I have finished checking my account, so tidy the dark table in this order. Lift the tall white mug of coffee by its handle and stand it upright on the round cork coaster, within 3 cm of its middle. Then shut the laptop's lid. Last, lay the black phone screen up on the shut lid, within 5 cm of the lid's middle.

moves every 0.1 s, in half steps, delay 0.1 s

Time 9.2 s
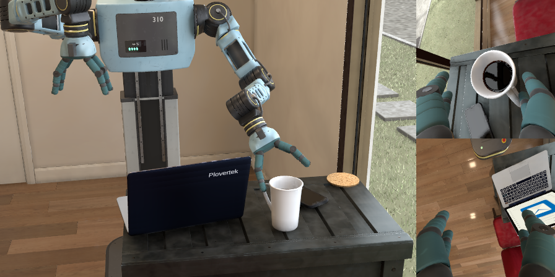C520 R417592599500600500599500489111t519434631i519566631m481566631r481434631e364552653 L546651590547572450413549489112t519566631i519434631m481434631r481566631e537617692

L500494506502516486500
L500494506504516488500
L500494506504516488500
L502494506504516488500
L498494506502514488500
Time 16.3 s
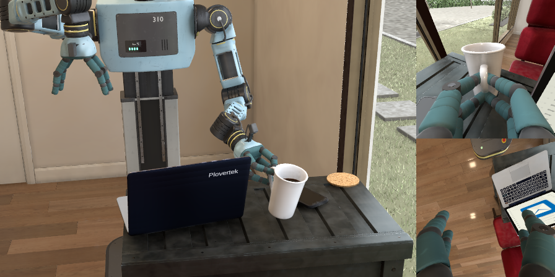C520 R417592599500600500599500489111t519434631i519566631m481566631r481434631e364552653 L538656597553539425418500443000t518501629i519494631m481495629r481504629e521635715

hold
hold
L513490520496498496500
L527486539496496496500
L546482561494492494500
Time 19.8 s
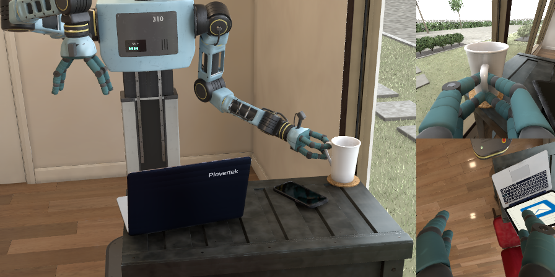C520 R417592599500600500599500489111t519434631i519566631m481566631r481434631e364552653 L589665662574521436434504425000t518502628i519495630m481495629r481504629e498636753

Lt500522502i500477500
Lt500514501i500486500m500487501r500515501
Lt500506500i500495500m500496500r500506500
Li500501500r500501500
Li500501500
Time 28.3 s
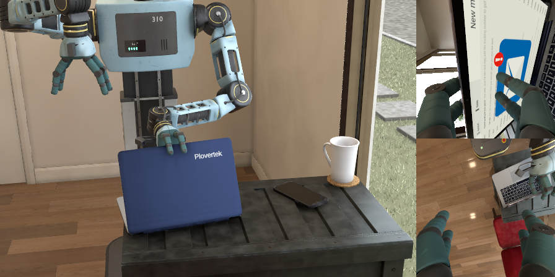C520 R417592599500600500599500489111t519434631i519566631m481566631r481434631e364552653 L476642599528518406495598517033t519524630i519474631m481475631r481524630e518630700

hold
L499508518506500502500i500503499m500503499r500498500e506500502
L493514534514500506500t500499500i500499500m500501500r500499500
L488522554526500507500t500502500i500498500m500498500r500502500
L484526569534500511500t500505500i500496500m500496500r500506500
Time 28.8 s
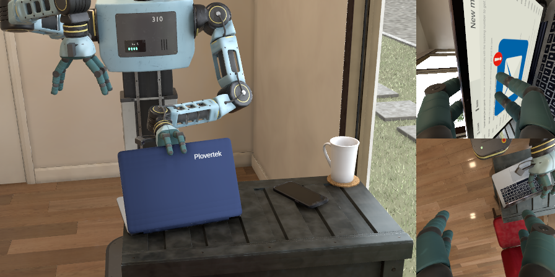C520 R417592599500600500599500489111t519434631i519566631m481566631r481434631e364552653 L475643601528521406494598521033t519523630i519474630m481474631r481523630e519630701

L482530577540500513500t500506500i500496500m500496500r500506500
L482530577542500513500
L482532571544500513500m500499500
L482532565544500513500e488506512
L484530557544500513500r500501500
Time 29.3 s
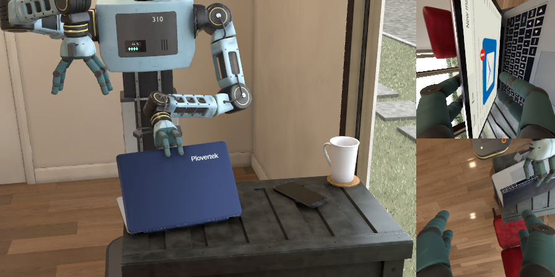C520 R417592599500600500599500489111t519434631i519566631m481566631r481434631e364552653 L471650615525550417486587548047t519529630i519467631m481467631r481529630e518633707

L484532555544500513500m500503499
L486532550544500513500i500505499m500505499
L487534546544500513500i500506499m500506499
L489536540544500515500i500507499m500507499
L491540536544500513500i500507499m500507499
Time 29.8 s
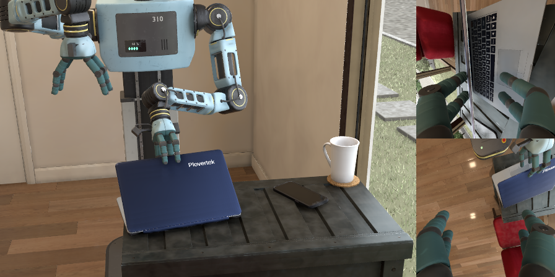C520 R417592599500600500599500489111t519434631i519566631m481566631r481434631e364552653 L468658626519576437479565573049t519530630i519465631m481465631r481530630e515634708

L491540532544498513500i500508499m500508499
L493540528542498513500i500508499
L495538524540500513500i500508499m500507499
L497536520536500511500m500507499
L497536516532500509500
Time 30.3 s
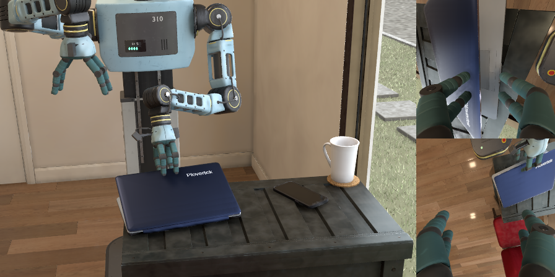C520 R417592599500600500599500489111t519434631i519566631m481566631r481434631e364552653 L466666633511593464473537589045t519530630i519468630m481468630r481530630e510634708

L498538512530500509500
L498542510524500507500m500504500
L498544508516500505500i500504500
L500544508510500504500i500503500m500502500
L500538508506500502500i500502500
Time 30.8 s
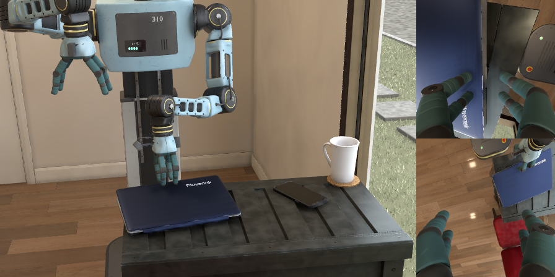C520 R417592599500600500599500489111t519434631i519566631m481566631r481434631e364552653 L465675636505599484472517594042t519530630i519471630m481471630r481530630e506634706

L500526506504500502500i500501500m500501500
Li500500501m500500501
Li500500501m500500501
Li500500501m500500501
Li500500501
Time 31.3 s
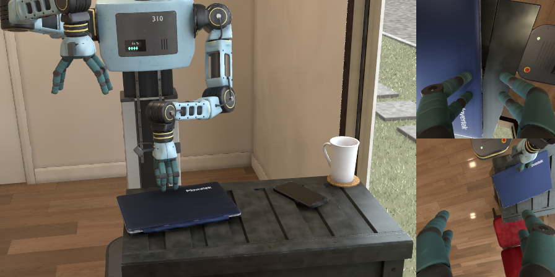C520 R417592599500600500599500489111t519434631i519566631m481566631r481434631e364552653 L465678637504599486472515595043t519530630i519470630m481470630r481530630e506634706

Lm500500501
L502496502t500512501i500487501m500488501r500512501
L502472504t500524501i500471500m500472500r500524501e506496488
L518448503504506500500t500527501i500459498m500460498r500530501
L546434503504516500500t500519500i500474499m500474499
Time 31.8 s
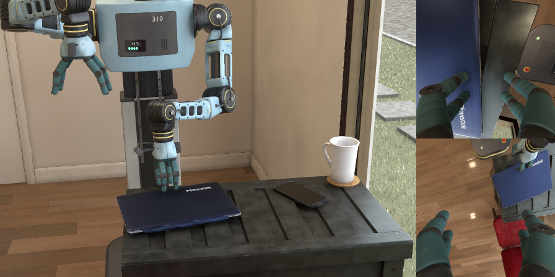C520 R417592599500600500599500489111t519434631i519566631m481566631r481434631e364552653 L465678637504599486472514595065t519541632i519460632m481460632r481540631e506634706

L582444499504528498500t500511499i500491499m500490499
L608462495504538498500m500501500
L624478488506544498500i500503500
L630488486506546498500
L630490486506546498500i500501500
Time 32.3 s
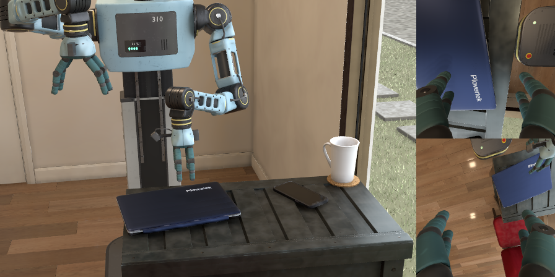C520 R417592599500600500599500489111t519434631i519566631m481566631r481434631e364552653 L481668636502599488492512599108t519562631i519437631m481437631r481561631e519632705

L630490486506544498500
L630490488506544498500
L630490488506544498500
L628490486504546498500
L628490486504546498500
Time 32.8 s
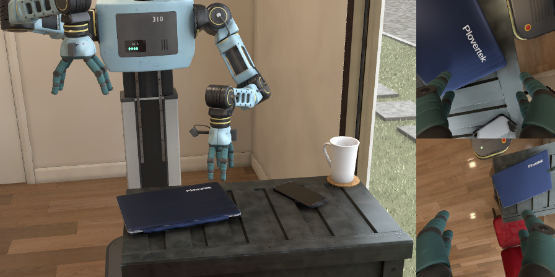C520 R417592599500600500599500489111t519434631i519566631m481566631r481434631e364552653 L508666633500600492525507597108t519562631i519438631m481438631r481562631e536626707

L628490486504546498500
L628490488506546498500
L628490488506544496500
L628490488506544496500
L626490488504544498500
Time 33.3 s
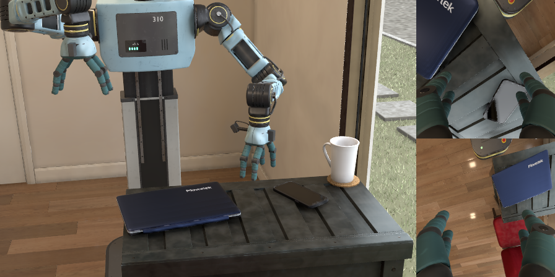C520 R417592599500600500599500489111t519434631i519566631m481566631r481434631e364552653 L536664630499600497556504583108t519562631i519438631m481438631r481562631e549617707

L622490488504544498500
L606490489504538498500
L584492491502530496500
L556494496502522496500
L528498499500512498500
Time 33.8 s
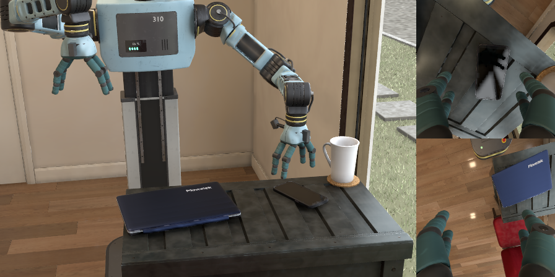C520 R417592599500600500599500489111t519434631i519566631m481566631r481434631e364552653 L560662627499600500578501563108t519562631i519438631m481438631r481562631e554609704

L510498502
hold
hold
hold
hold
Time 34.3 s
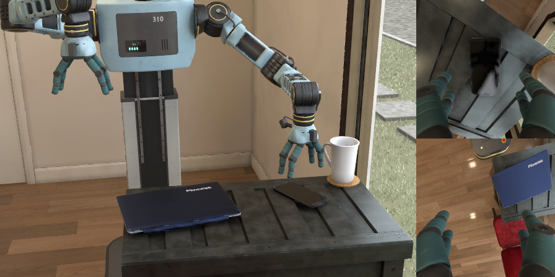C520 R417592599500600500599500489111t519434631i519566631m481566631r481434631e364552653 L564662627500600500581500559108t519562631i519438631m481438631r481562631e555608703

hold
L496498500
hold
hold
hold
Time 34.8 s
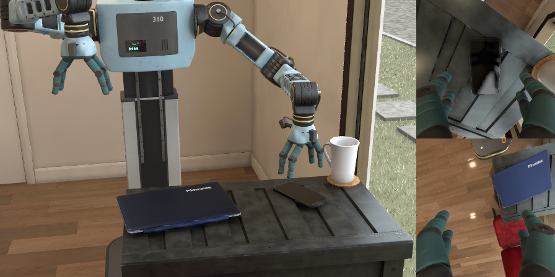C520 R417592599500600500599500489111t519434631i519566631m481566631r481434631e364552653 L564662627500600500581500559108t519562631i519438631m481438631r481562631e555608703

L492520508t500495500i500506500m500505500r500496500
L486542514
L481564521t500495500m500505500r500496500
L481570521i500503501m500504501r500497501
L485568518t500493501i500510502m500510502r500490502
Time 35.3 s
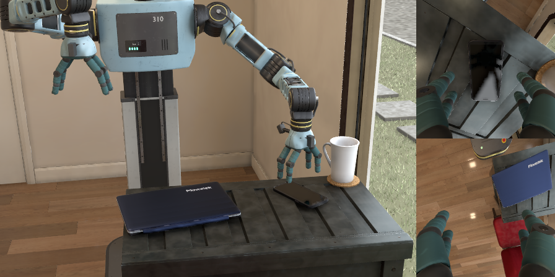C520 R417592599500600500599500489111t519434631i519566631m481566631r481434631e364552653 L562668628500600500581500559097t519557631i519443631m481443631r481558632e554610705

L490560512t500501500i500501500m500501500r500499499
L494552508t500502500i500498499m500498499
L496544504
L498528504
Lr500501500
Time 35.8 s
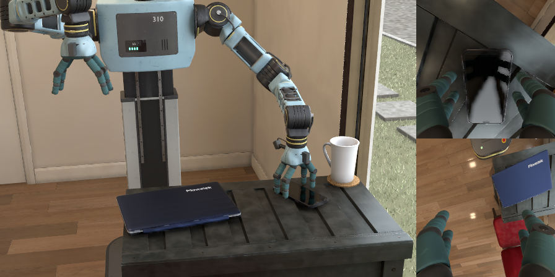C520 R417592599500600500599500489111t519434631i519566631m481566631r481434631e364552653 L560681631500600500581500559095t519556631i519445631m481445631r481555631e551614706

hold
hold
Lt500489500i500512500m500512500r500488500
hold
Lt500489500i500512500m500512500r500488500
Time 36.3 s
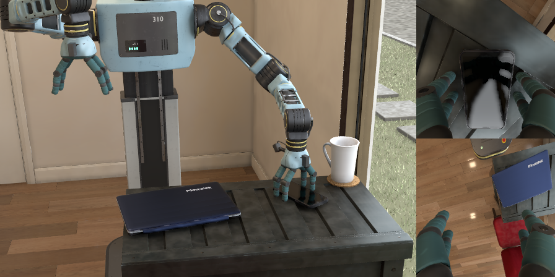C520 R417592599500600500599500489111t519434631i519566631m481566631r481434631e364552653 L560683631500600500581500559092t519554631i519446631m481446631r481554631e551614706

Lt500497500i500501500m500501500r500499500
Lt500494501i500513501m500512501r500487501
Lt500484500i500527499m500526499r500474499
Lt500478498i500537495m500536495r500464495
Lt500478498
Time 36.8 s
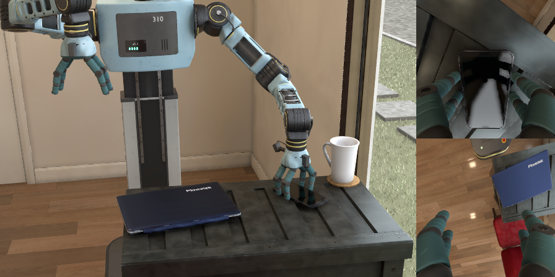C520 R417592599500600500599500489111t519434631i519566631m481566631r481434631e364552653 L560682631500600500581500559075t519546631i519454631m481455631r481546631e551614706

L500486502
L500462502
L500440500
L498430500
L496440502
L498462502
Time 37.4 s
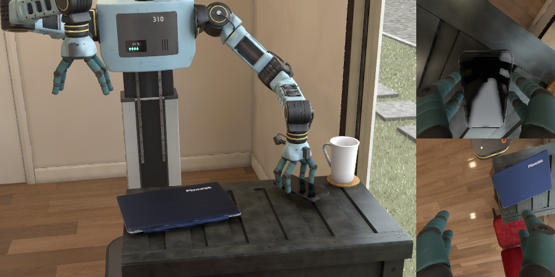C520 R417592599500600500599500489111t519434631i519566631m481566631r481434631e364552653 L560675631500600500581500559075t519545631i519454631m481455631r481545631e553612707

hold
hold
hold
hold
L470496497
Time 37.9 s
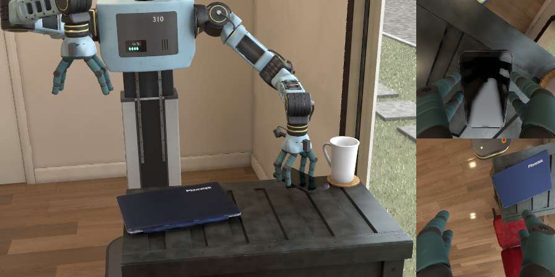C520 R417592599500600500599500489111t519434631i519566631m481566631r481434631e364552653 L560671631500600500581500559075t519545631i519454631m481455631r481545631e554611707

L440496490
L401498483
L379498478
L367498476
L363496476
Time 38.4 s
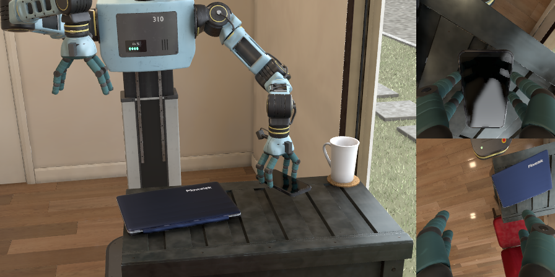C520 R417592599500600500599500489111t519434631i519566631m481566631r481434631e364552653 L544671627500600500581500559075t519545631i519454631m481455631r481545631e550614705

L361496474
L361498476
L361498476
L363498476
L363498476
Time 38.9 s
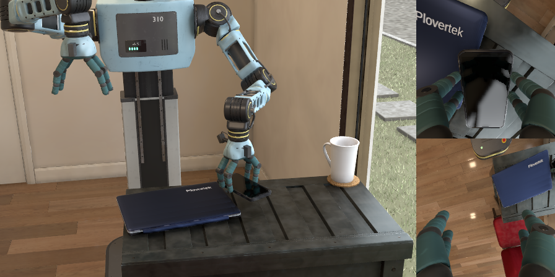C520 R417592599500600500599500489111t519434631i519566631m481566631r481434631e364552653 L515671622500600501581499559075t519545631i519454631m481455631r481545631e538618696

L363496474
L361496474
L363496476
L367496476
L377500480
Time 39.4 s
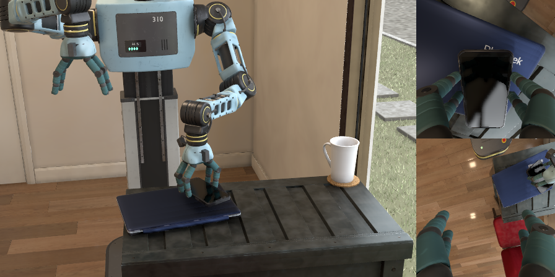C520 R417592599500600500599500489111t519434631i519566631m481566631r481434631e364552653 L486671616500600501581499559075t519545631i519454631m481455631r481545631e521619686

L405512485
L438524492
L472532497
L490530500
L500520502
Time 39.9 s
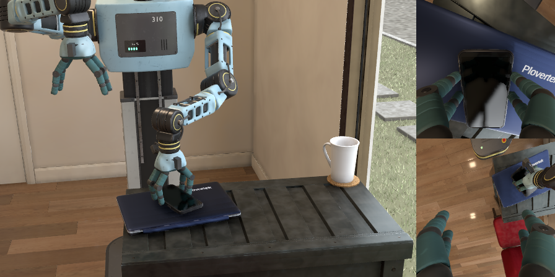C520 R417592599500600500599500489111t519434631i519566631m481566631r481434631e364552653 L470675612500600501581499559075t519545631i519454631m481455631r481545631e506615680

hold
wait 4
L502502504t500489500i500518499m500518499r500482499
Lt500501500i500501500m500501500r500501500
Lt500502500i500498500m500498500r500502500
Lt500504500i500496500m500496500r500504500
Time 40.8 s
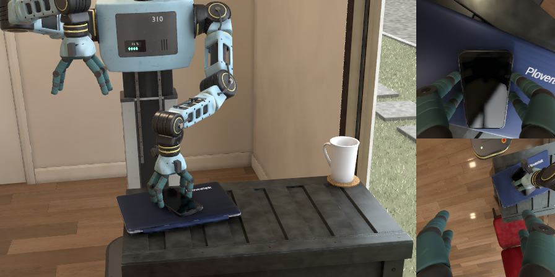C520 R417592599500600500599500489111t519434631i519566631m481566631r481434631e364552653 L470677612500600500581500559078t519547631i519453631m481453631r481547631e505616680

Lt500510500i500490500m500490500r500510500
Lt500511500i500488500m500488500r500511500
Lt500510499i500489499m500489499r500510499
Lt500506499i500492499m500492499r500506499
L500488502r500504499
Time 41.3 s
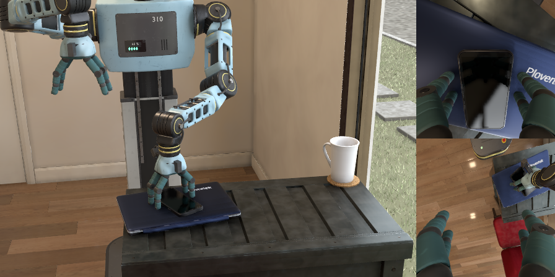C520 R417592599500600500599500489111t519434631i519566631m481566631r481434631e364552653 L470677613500600500581500559102t519559631i519441631m481441631r481558631e505616680

L500466502t500498501i500503501m500503501r500497501
L502440500504500502500t500492501i500512502m500512502r500489502
L502418502510500506500t500486502i500521503m500521503r500480503
L504406502514500510500t500499500i500500499m500500499r500501500
L502404500518500513500t500504499
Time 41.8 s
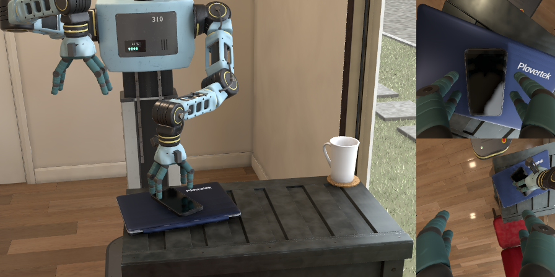C520 R417592599500600500599500489111t519434631i519566631m481566631r481434631e364552653 L470668612498600503581500559083t519551632i519452633m481452633r481548633e507614679

L502414500518500513500i500491498r500509498
L502428500516500511500
L502450502m500498500
hold
hold
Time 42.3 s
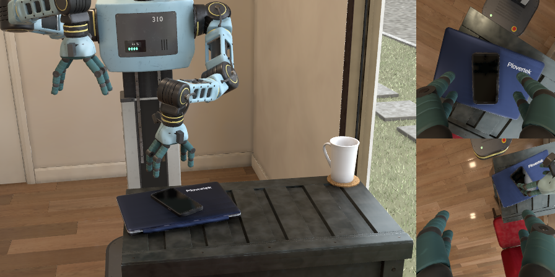C520 R417592599500600500599500489111t519434631i519566631m481566631r481434631e364552653 L470652612490599514581500559097t519557631i519443631m481443631r481557631e507608674

hold
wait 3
L504498504
hold
hold
hold
